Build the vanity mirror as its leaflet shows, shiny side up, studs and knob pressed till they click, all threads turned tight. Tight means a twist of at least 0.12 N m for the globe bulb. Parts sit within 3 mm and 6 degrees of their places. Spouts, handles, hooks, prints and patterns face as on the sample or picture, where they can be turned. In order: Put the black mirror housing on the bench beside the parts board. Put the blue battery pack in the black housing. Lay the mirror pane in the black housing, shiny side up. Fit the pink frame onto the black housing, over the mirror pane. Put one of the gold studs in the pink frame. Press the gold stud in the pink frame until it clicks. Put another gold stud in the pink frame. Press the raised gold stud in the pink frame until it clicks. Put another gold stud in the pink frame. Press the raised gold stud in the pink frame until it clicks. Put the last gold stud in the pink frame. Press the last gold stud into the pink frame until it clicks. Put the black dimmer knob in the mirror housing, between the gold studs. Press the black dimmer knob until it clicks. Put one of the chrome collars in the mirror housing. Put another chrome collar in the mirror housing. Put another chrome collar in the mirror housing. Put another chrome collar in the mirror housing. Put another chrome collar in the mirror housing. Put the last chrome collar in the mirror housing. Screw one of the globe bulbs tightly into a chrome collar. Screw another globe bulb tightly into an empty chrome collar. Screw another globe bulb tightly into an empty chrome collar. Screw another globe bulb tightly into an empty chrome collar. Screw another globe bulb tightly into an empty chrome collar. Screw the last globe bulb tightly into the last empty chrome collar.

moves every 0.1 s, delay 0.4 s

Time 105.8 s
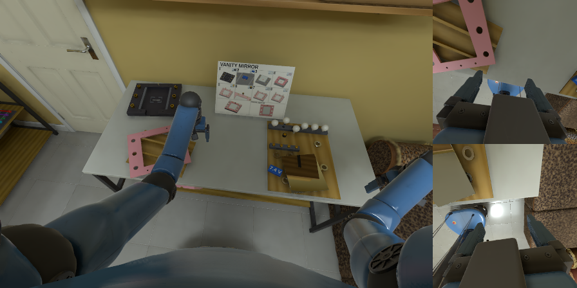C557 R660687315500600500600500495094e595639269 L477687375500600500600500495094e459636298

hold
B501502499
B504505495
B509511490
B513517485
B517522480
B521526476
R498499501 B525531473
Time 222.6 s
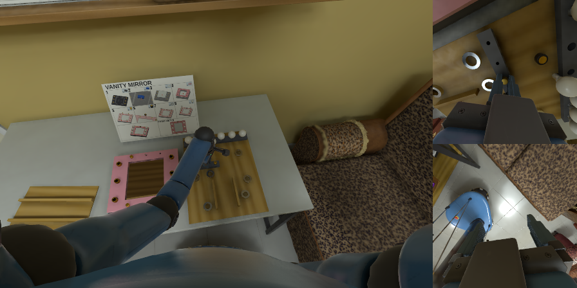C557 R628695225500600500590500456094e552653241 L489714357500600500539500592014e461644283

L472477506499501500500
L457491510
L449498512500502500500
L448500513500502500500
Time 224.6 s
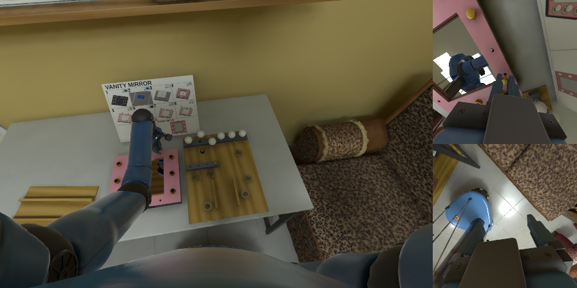C557 R628695225500600500590500456094e552653241 L431705371500600500545500589014e441641292

L501506500
L500506500
hold
hold
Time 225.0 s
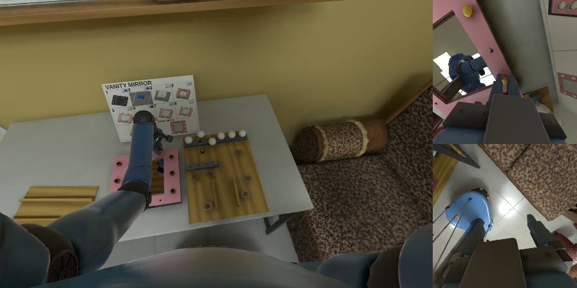C557 R628695225500600500590500456094e552653241 L431708371500600499545500589014e441640292

hold
hold
L500500500501500500513
hold
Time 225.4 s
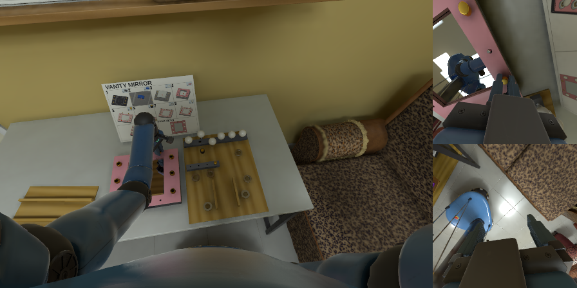C557 R628695225500600500590500456094e552653241 L431710371500600500545500589014e441640292

hold
hold
hold
hold
L500498499
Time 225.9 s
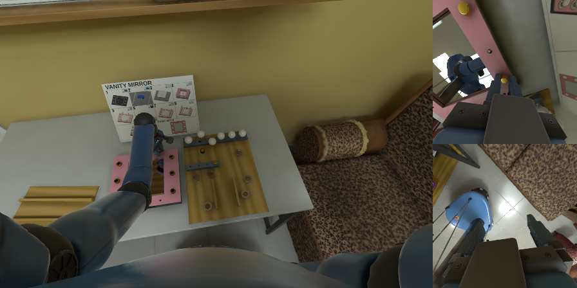C557 R628695225500600500590500456094e552653241 L431710371500600501545499589026e441641292

L500495499
L500493500
L500492500
L500494500
hold
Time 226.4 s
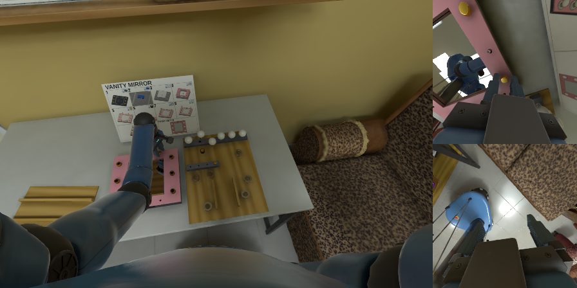C557 R628695225500600500590500456094e552653241 L431709371500600500545499589027e441641292

L500499500
L500499500500500501473
hold
hold
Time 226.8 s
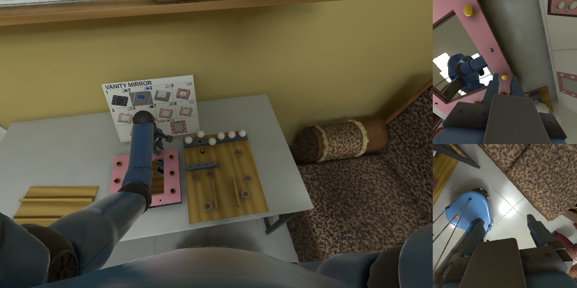C557 R628695225500600500590500456094e552653241 L431706371500600500545499589027e441641291

hold
hold
hold
L500501500
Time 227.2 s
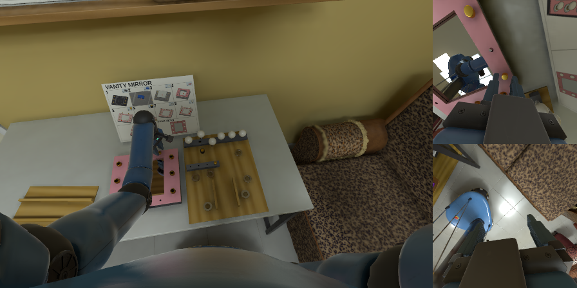C557 R628695225500600500590500456094e552653241 L431706371500600500545500589025e442641291

L500505500
L500509500
L500511500
L500512500
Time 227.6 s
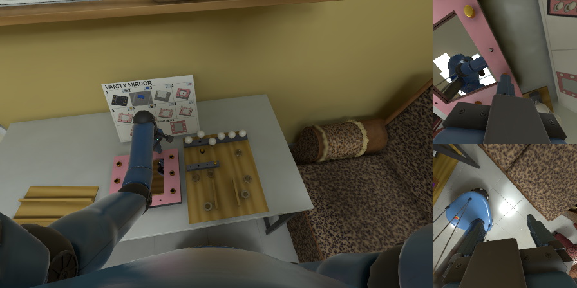C557 R628695225500600500590500456094e552653241 L431706371500600500545500589000e442641291

L500515500
L500518499
L500519499
hold
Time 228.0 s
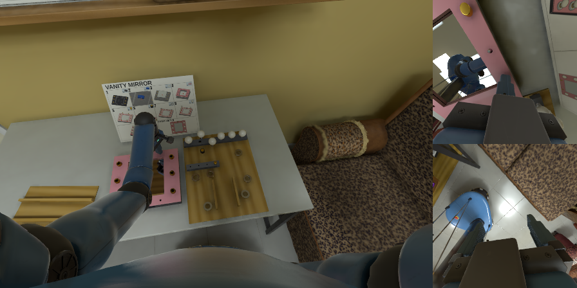C557 R628695226500600500590500456094e552654242 L431709371499600501545500589000e441641292

hold
hold
L500512500
L500505500
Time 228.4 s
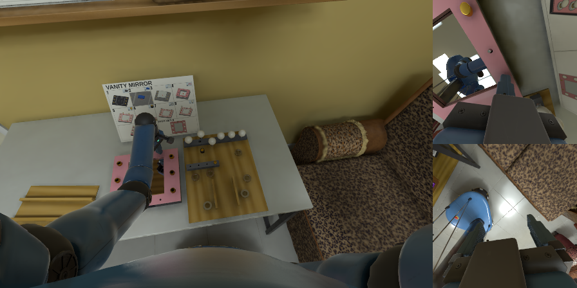C557 R628696226500600500590500456094e551654243 L431709373499600501545499589000e441640295

L500498500
L501493500
L501492500
hold
hold
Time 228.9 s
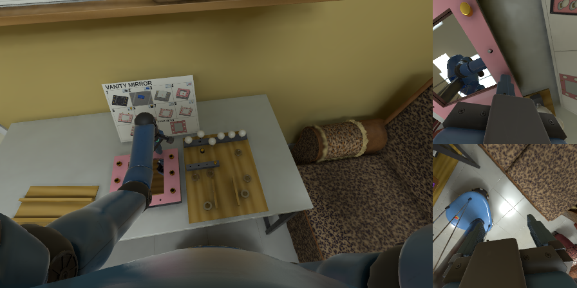C557 R628695225500600500590500456094e552654241 L431709371499600500545500589000e441641292

hold
hold
hold
hold
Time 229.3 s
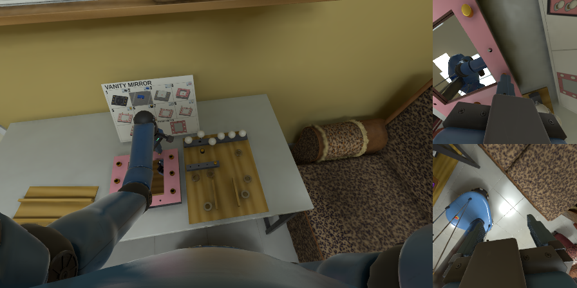C557 R628695225500600500590500456094e552653241 L431707371499600500545500589000e441641292

L499500500
hold
hold
hold
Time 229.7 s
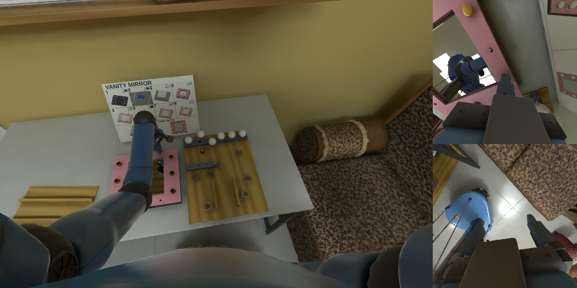C557 R628695225500600500590500456094e552653241 L432707371500600500545500589000e442641291

L500495500
L502488499500500500531
L512484497
L524485495
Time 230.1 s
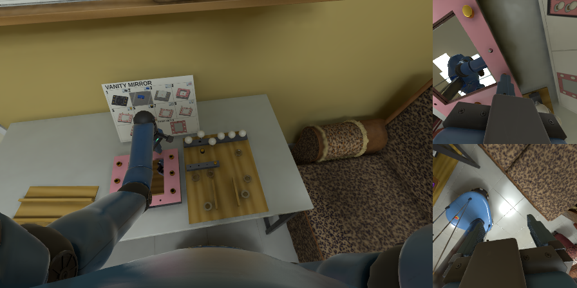C557 R628695225500600500590500456094e552653241 L431707371499600500545500589000e441641292

L536491494
L544498492
L547501492
L548502492
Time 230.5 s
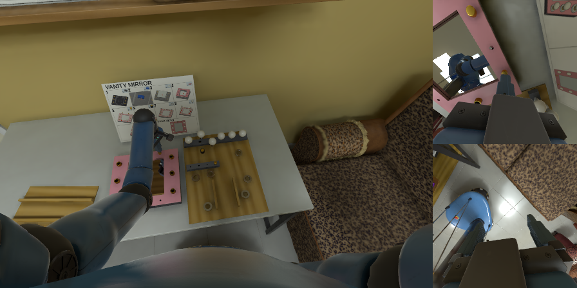C557 R628695225500600500590500456094e552653241 L435702370500600501545500589000e444642290

L547502491500499499500
L547502491
L547501492
L548501492
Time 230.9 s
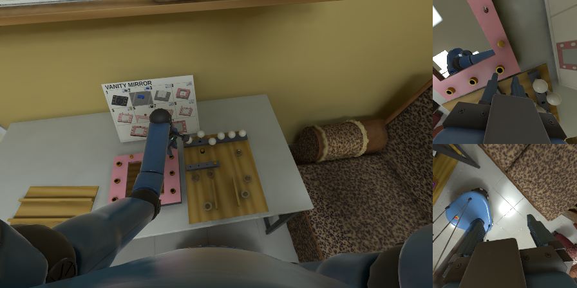C557 R628695225500600500590500456094e552653241 L451701367499600501545500589031e449643287

L547501492
L546502492
L543502492
L536504493
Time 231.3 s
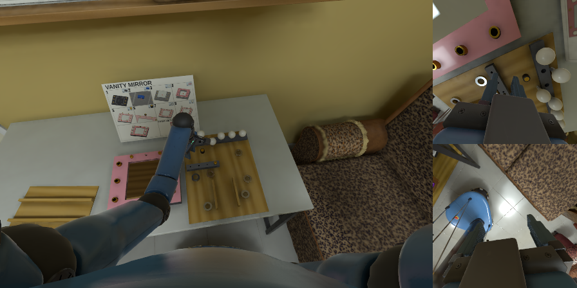C557 R628695225500600500590500456094e552653241 L475702363500600501544500590031e458644285

L522508496
L510510498
L503507499
hold
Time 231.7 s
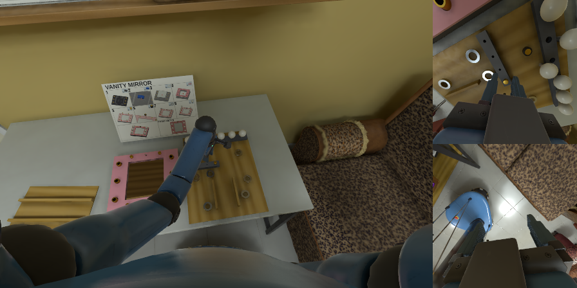C557 R628695225500600500590500456094e552653241 L495703360500600501544500590031e465642286

hold
hold
hold
hold
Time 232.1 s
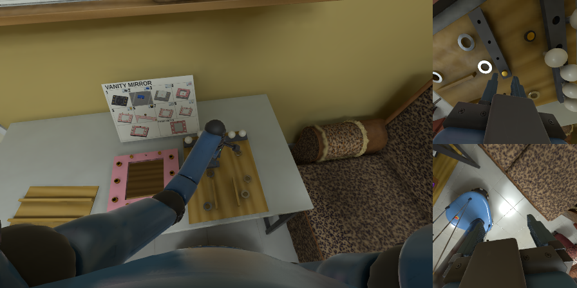C557 R628695225500600500590500456094e552653241 L499706359500600501544500590031e466642286

hold
L500499500
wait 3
L500504499499500500500
L500508499
L499513500
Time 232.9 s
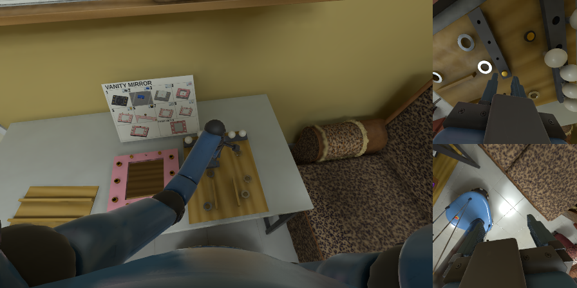C557 R628695225500600500590500456094e552653241 L499706359500600501544499590031e466642286

L499517501
L500515500
L500510500
hold
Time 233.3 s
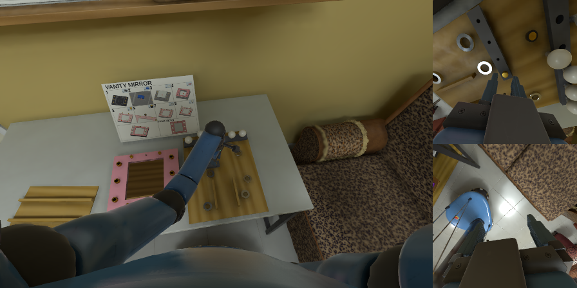C557 R628695225500600500590500456094e552653241 L499708359500600500544500590031e466642286

L500501500
L500500500500500500469
hold
L500499500
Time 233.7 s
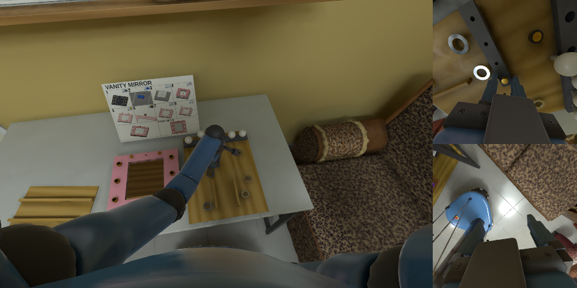C557 R628695225500600500590500456094e552653241 L499714359500600499544500590031e466641287

hold
hold
hold
L500499500
L500494500
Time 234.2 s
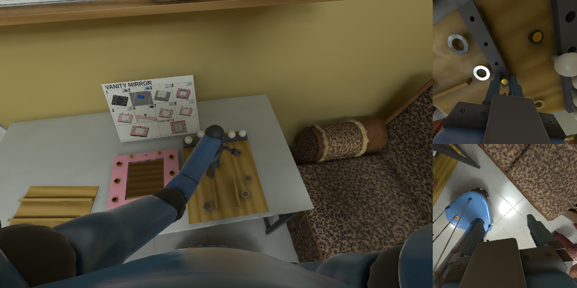C557 R628695225500600500590500456094e552653241 L499714359500600499544500590014e466641287

L500486500
L498476498
L494470495
L482477486
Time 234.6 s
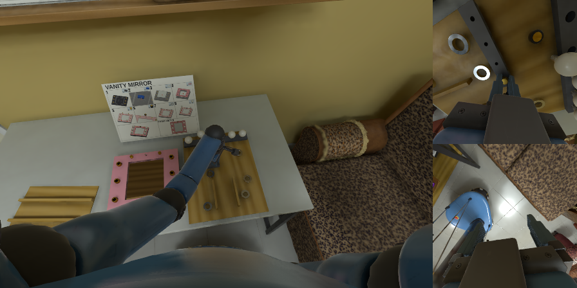C557 R628695225500600500590500456094e552653241 L499714359500600499544501590013e466641287

L470488476500501500500
L463496470
L460499469
L460500469
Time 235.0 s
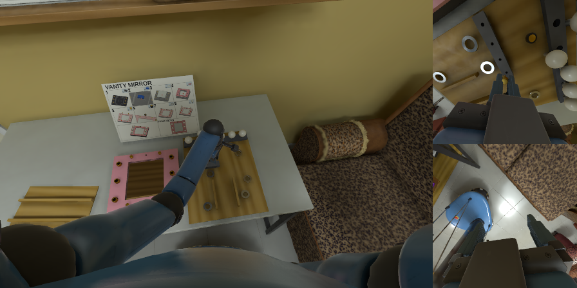C557 R628695225500600500590500456094e552653241 L497703357500600500544500590013e465643285

L462501470
L462501470499501501500
L462500470
L462499470500501500500
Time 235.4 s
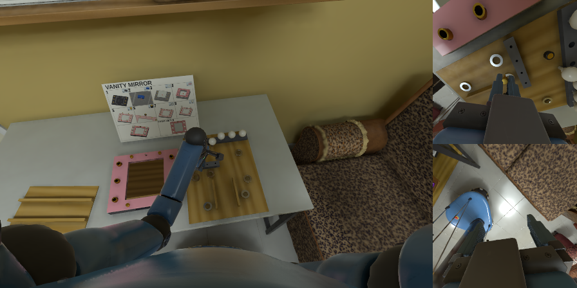C557 R628695225500600500590500456094e552653241 L481701345501600500545499589013e456649271

L462499470
L461500469
L462500470500501501500
L466502474
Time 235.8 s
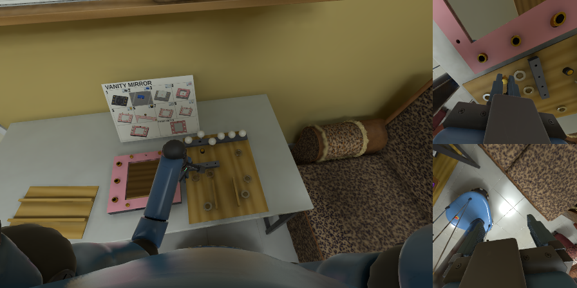C557 R628695225500600500590500456094e552653241 L464701331500600500546500589013e449653255

L472504478
L483508486
L493511494
L498508499
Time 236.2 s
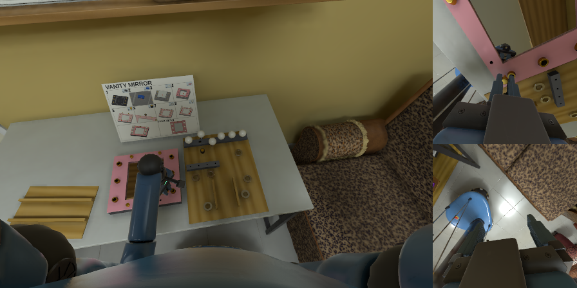C557 R628695225500600500590500456094e552653241 L446701317501600500547499588013e448653237

hold
hold
hold
L499503500
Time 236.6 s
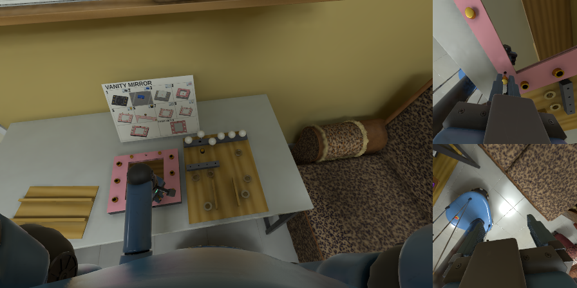C557 R628695225500600500590500456094e552653241 L441705313500600500547500588013e448653233

L499506501
L500507501
L500507501
L500507500
L500506499
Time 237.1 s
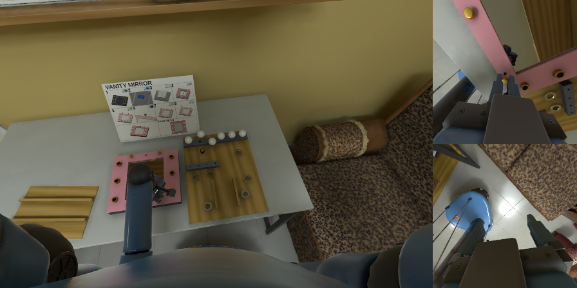C557 R628695225500600500590500456094e552653241 L441705313500600500547500588013e449653233

hold
L500501500
hold
hold
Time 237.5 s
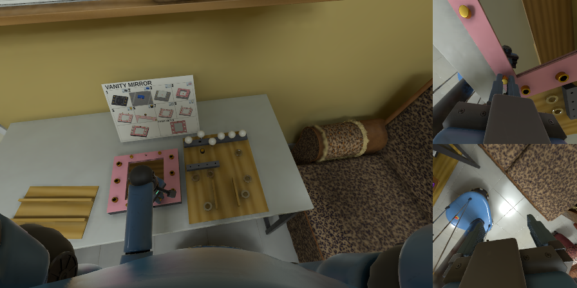C557 R628695225500600500590500456094e552653241 L441709313500600500547500588013e449653233

L500500500500500500513
hold
hold
hold
L500499500
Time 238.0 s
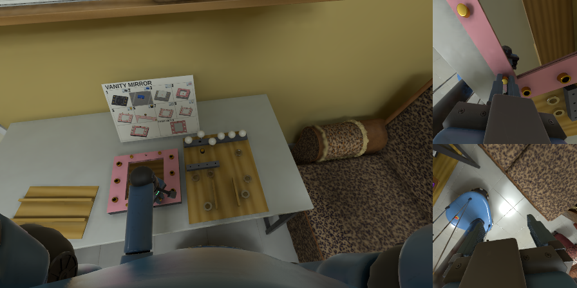C557 R628695225500600500590500456094e552653241 L441710313500600500547500588013e449653233

L500496500
L500493500
L500493500
L500493500
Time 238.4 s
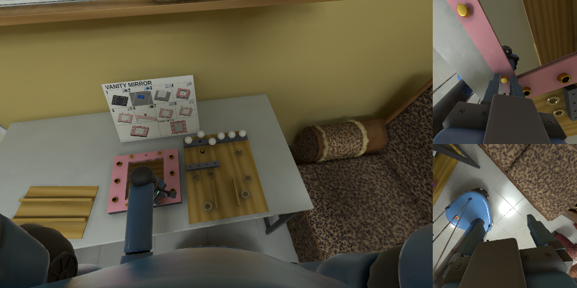C557 R628695225500600500590500456094e552653241 L441709313500600500547500588026e449653233

hold
hold
L500500500499500500474
hold
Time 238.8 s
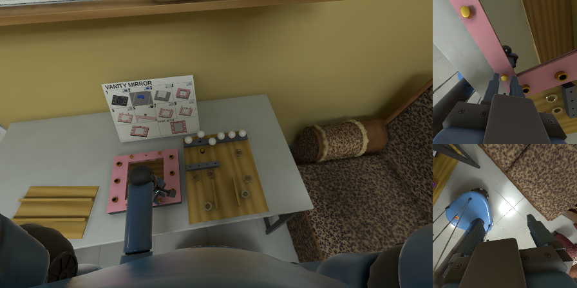C557 R628695225500600500590500456094e552653241 L441707313500600500547500588026e449653233

hold
hold
hold
hold
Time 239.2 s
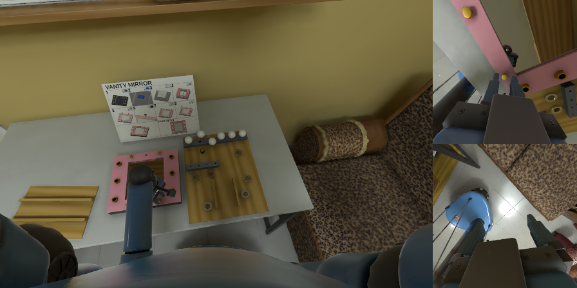C557 R628695225500600500590500456094e552653241 L441706313500600499547501588024e448653234

hold
L500505500
L500510500
L500512500
L500511500
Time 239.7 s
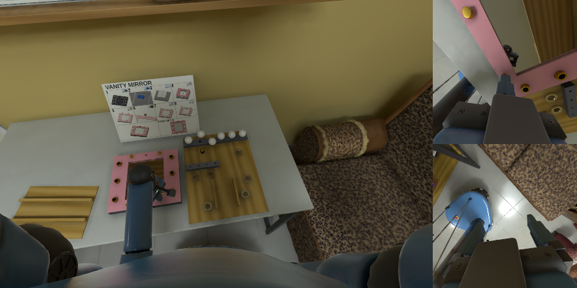C557 R628695225500600500590500456094e552653241 L441706313500600499547501588000e448653234

L499514500
L499518500
hold
hold
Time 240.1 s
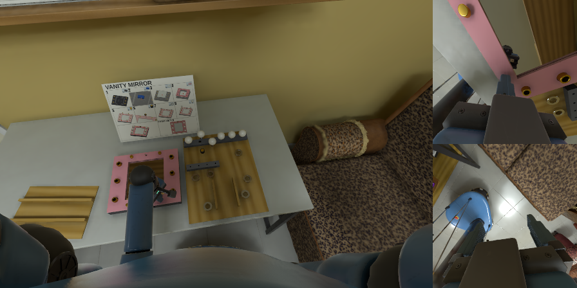C557 R628695225500600500590500456094e552653242 L440709313500600499547501588000e448653234

hold
hold
L500511500
L500505500
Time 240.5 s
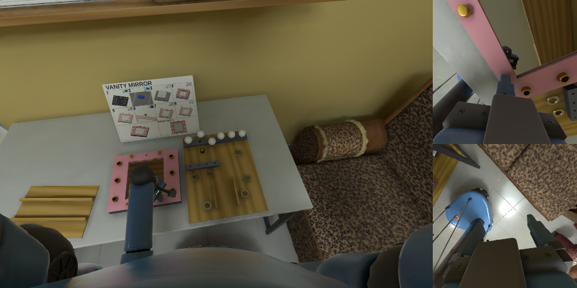C557 R628696226500600500590500456094e551654243 L440710315500600500547500588000e448653236

L500498500
L500492500
L500492500
L500496499
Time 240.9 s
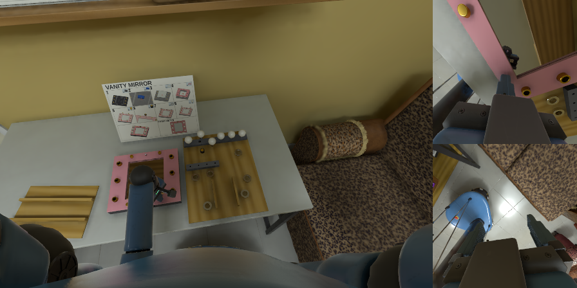C557 R628695226500600500590500456094e551654242 L440709314500600500547500588000e448653235

hold
hold
L500494500
L500487500
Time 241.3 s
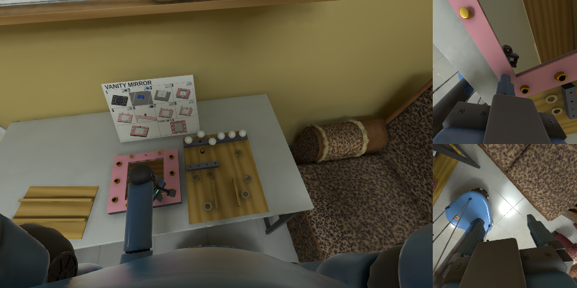C557 R628695225500600500590500456094e552653241 L441707313500600499547501588000e449653234

L500484500
L500485500
L500491500
L500497500
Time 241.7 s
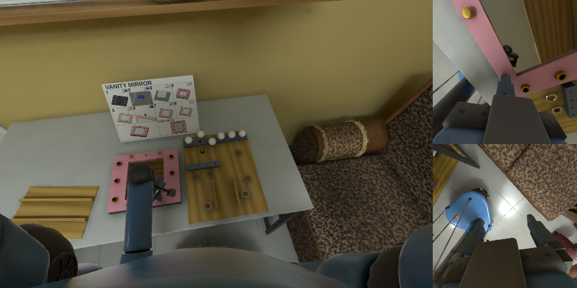C557 R628695225500600500590500456094e552653241 L441706313500600499547501588000e448653234

hold
hold
hold
B505496500
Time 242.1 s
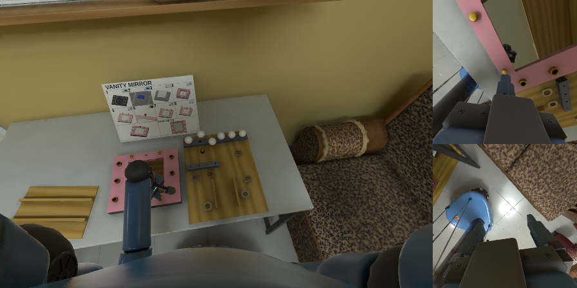C557 R628695225500600500590500456094e552653241 L440700313500600499547501588000e448653235

B515488500
B525480500
B531475499
B534473499
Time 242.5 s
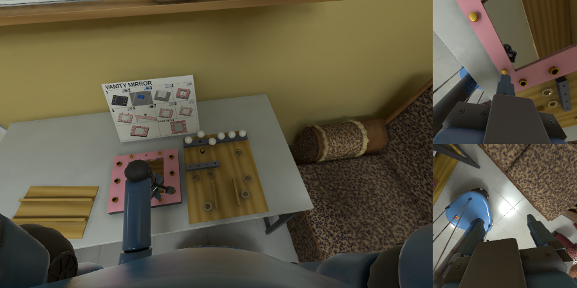C557 R628695225500600500590500456094e552653241 L441700313500600499547501588000e448653235

B533474499
B528478500
B520484500
B511492500
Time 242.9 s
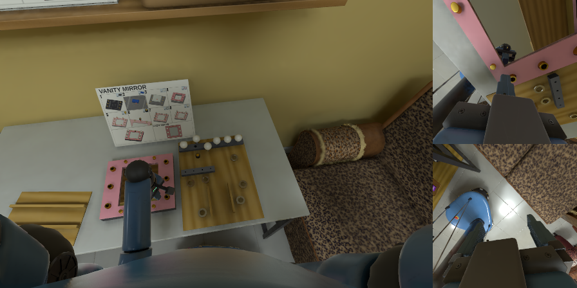C557 R628695225500600500590500456094e554653244 L441700313500600499547500588000e450653237

hold
hold
hold
hold
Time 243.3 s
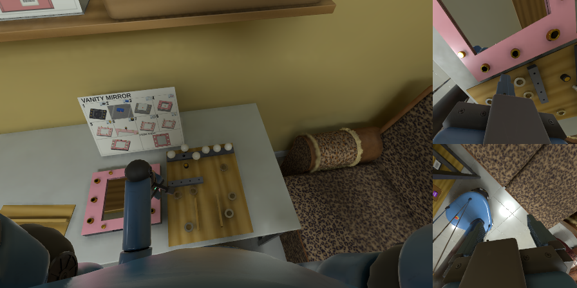C558 R628695225500600500590500456094e551653240 L440700312500600499547501588000e447653234

hold
hold
hold
hold
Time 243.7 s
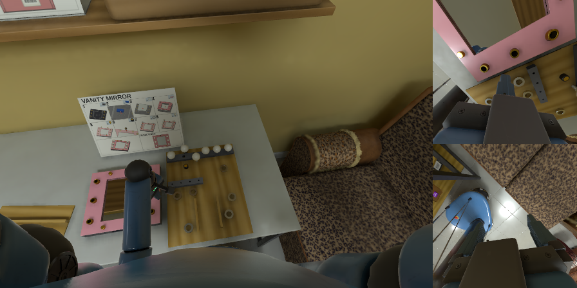C557 R629695226500600500590500456094e553654242 L441700313500600499547500588000e449653235

hold
L503501506500502500539
L508502515500504500500
L514504526500506500500
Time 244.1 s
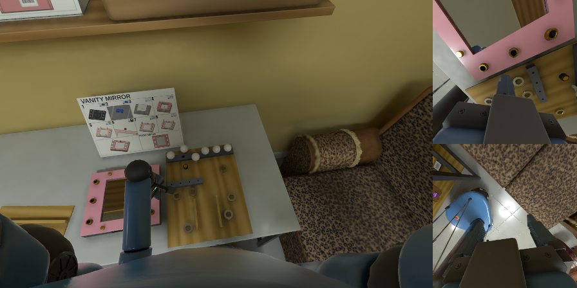C557 R628695225500600500590500456094e551653241 L440700313500600499547501588000e448653234

L519506536500509500500
L522507543500511500500
L524507546501512500500
L525507546501512499500
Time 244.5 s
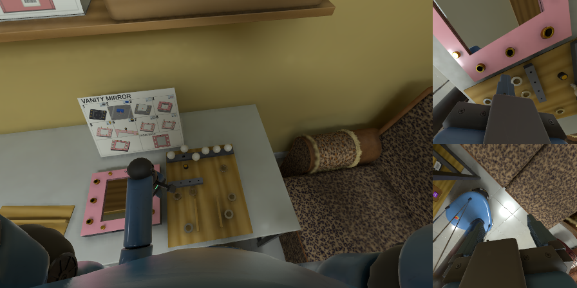C557 R628695225500600500590500456094e552653242 L442700316500600499550501587003e448653238

L524507545501512499500
L523507543501511500500
L520507538501509500500
L513510525501506499500
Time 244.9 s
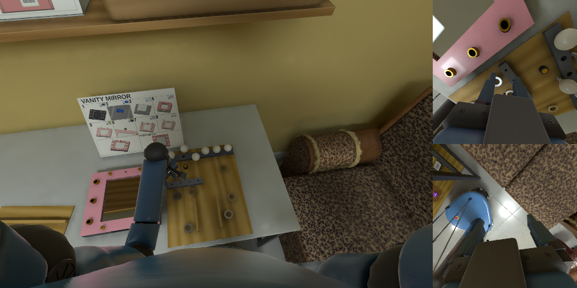C557 R628695225500600500590500456094e552653241 L453704336500600499565501576039e448652260

L506512511500503499500
L501508503
L500502500
L500500499501500500500
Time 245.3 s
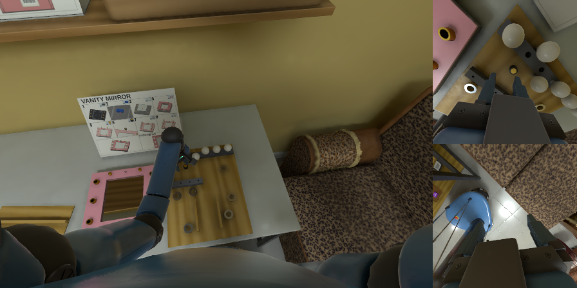C557 R628695225500600500590500456094e552653241 L462707354500600500576500565039e451648275

hold
hold
L500504500
L499508500
